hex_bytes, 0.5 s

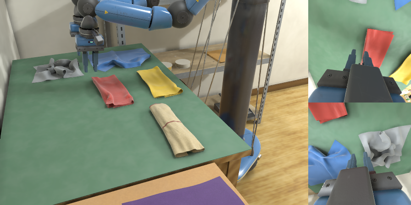R -312 425 1168, -10 99 -3, -93 -10 -35, 24. L -246 425 994, -9 100 -4, 93 10 36, 25. Base. Camera 1312, -1 50 86, 100 2 0

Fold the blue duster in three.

59E65677B7B580A801C62A759B677F8587FC801C52800803803
